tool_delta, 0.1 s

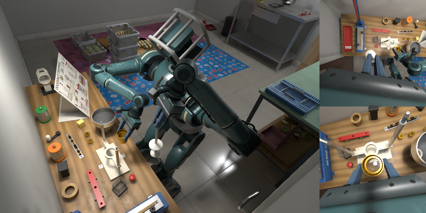R -122 821 660, -41 86 -28, -56 1 83, 58. L 33 511 467, -32 94 -12, -39 -1 92, 9. Base. Camera 1790, 6 68 73, 100 -8 0

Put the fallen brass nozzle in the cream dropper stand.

R504500504500500500490 L500500499500500500491 B500500500
